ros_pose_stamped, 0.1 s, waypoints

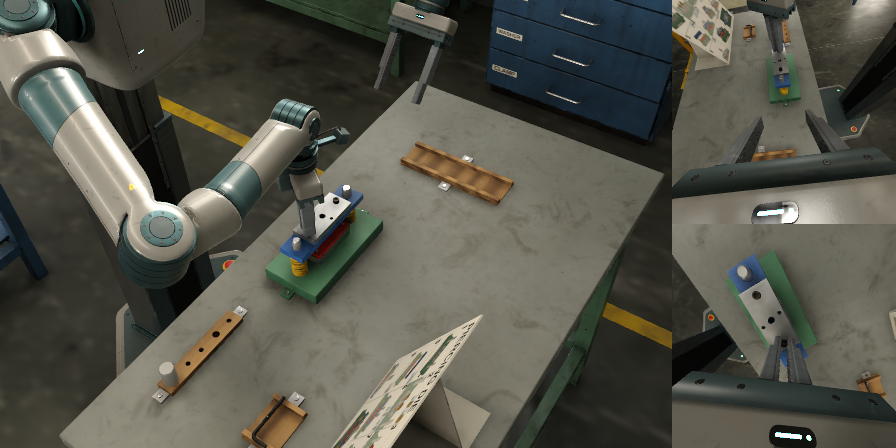R 450 -42 127, 0 0 -100, 78 -63 0, 11. L 465 282 239, -2 -64 -77, -100 4 0, 79. Base. Camera 1090 -808 1214, -40 54 -74, 84 55 -6
right_pose: {position: {x: 0.4498, y: -0.0423, z: 0.1269}, orientation: {x: -0.903, y: -0.430, z: 0.000, w: 0.000}}
right_gripper: {position: 0.0114}
left_pose: {position: {x: 0.4648, y: 0.2817, z: 0.2392}, orientation: {x: 0.651, y: -0.678, z: 0.238, w: 0.246}}
left_gripper: {position: 0.0790}
base: {forward: 0.0000, left: 0.0000, turn_left: 0.000}

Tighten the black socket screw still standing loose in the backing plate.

right_pose: {position: {x: 0.4489, y: -0.0423, z: 0.1272}, orientation: {x: -1.000, y: -0.031, z: 0.001, w: 0.000}}
right_gripper: {position: 0.0004}
left_pose: {position: {x: 0.4647, y: 0.2815, z: 0.2395}, orientation: {x: 0.650, y: -0.679, z: 0.238, w: 0.245}}
base: {forward: -0.0001, left: -0.0005, turn_left: 0.000}
